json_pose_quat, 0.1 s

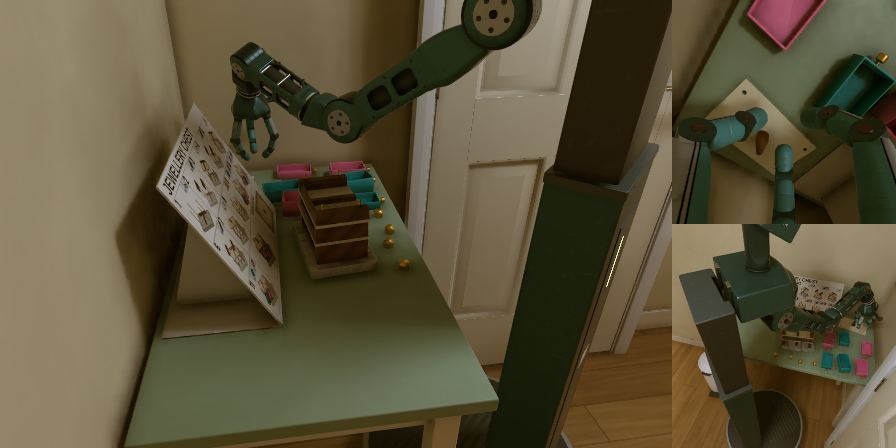R 650 48 898, -1 0 -100, -83 56 1, 36, tips 0 -26 153, 23 13 152, -23 13 152. Base. Camera -240 800 1331, 56 -67 -49, -77 -64 -1
{"arm": {"position": [0.650, 0.048, 0.898], "rotation": [0.005, 0.470, -0.883, -0.002], "gripper": 0.036, "thumb": [0.000, -0.026, 0.153], "index": [0.023, 0.013, 0.152], "middle": [-0.023, 0.013, 0.152]}, "base": [0.000, 0.000, 0.000]}

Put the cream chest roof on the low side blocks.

{"arm": {"position": [0.676, 0.091, 0.885], "rotation": [0.000, 0.526, -0.850, 0.001], "index": [0.022, 0.013, 0.153], "middle": [-0.023, 0.014, 0.153]}}
